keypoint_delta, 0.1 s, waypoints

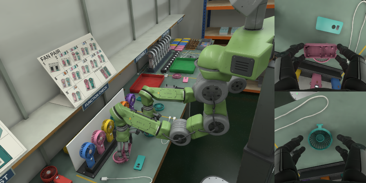R -8 855 970, 0 100 0, -64 0 -76, 92, tips 18 -54 147, 18 54 146, -18 54 146, -18 -54 146. L -149 833 787, 1 100 0, -12 0 -99, 87, tips 18 52 147, 18 -51 147, -18 -51 147, -18 52 146. Base. Camera 913, -5 51 86, 99 10 0

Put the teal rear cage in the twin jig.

R497518503504500503497501497t500500500i500500500m500500500r500500500 L501500501500499513496500483t500471498i500545491m500545491r500453491 B500500500
